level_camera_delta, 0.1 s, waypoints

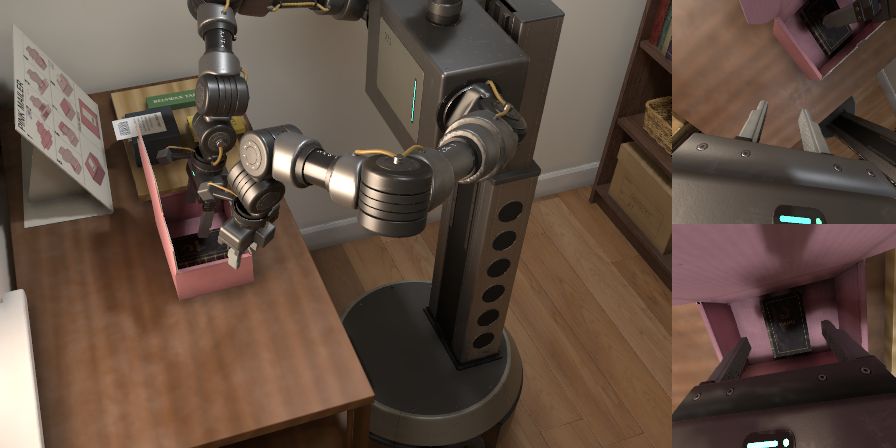R -265 1205 1303, -24 97 -9, -34 0 94, 99. L -148 1113 1105, -17 96 21, 58 -8 81, 44. Base. Camera 2096, 1 69 73, 100 -2 0

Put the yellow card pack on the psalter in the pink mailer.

R488467555500501501504 L499501500500498500500 B500500500
